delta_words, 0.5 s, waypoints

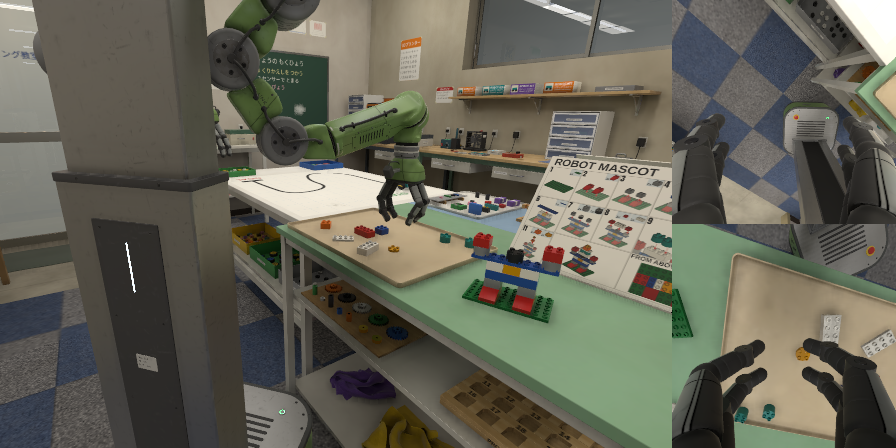R 169 248 861, 0 100 0, -79 0 61, 42, tips 18 -28 147, 18 29 147, -18 29 146, -18 -28 146. L -425 128 1182, 0 100 0, 96 0 -27, 126, tips 18 74 147, 18 -74 147, -18 -74 147, -18 74 147. Base. Camera 369, 0 30 95, 100 -1 0

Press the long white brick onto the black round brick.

R left 75 down 47 away 52 tipaway 0 open 1t500499499i500500500m500500500r500500500 L right 0 B500500500
